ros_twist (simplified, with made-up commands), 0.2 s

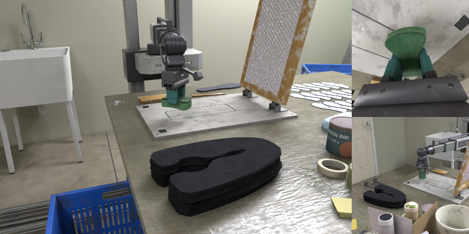R 663 -103 87, 0 0 -100, 65 -76 0, 35. Base. Camera 1616 -385 387, -90 26 -35, 29 96 -3

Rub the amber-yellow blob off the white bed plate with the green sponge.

twist: {linear: {x: 0.001, y: 0.000, z: -0.010}, angular: {x: 0.00, y: 0.00, z: 0.00}}
gripper: {position: 0.033}
cmd_vel: {linear: {x: 0.000, y: 0.000}, angular: {z: 0.00}}
